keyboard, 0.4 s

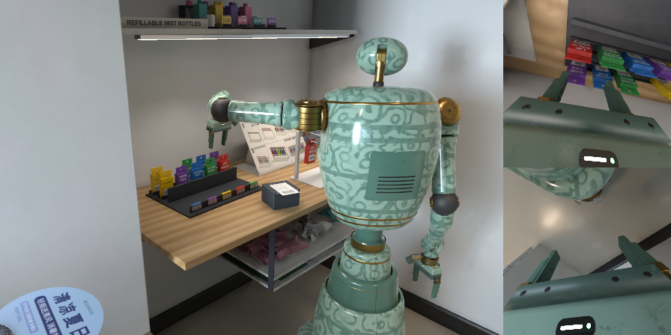R 746 1032 1431, 0 100 0, -27 0 96, 110. L -154 502 1761, -12 99 11, -70 -1 -72, 66. Base. Camera 1500, 0 33 94, 100 -1 0

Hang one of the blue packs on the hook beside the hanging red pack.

L> a64 f22 s4
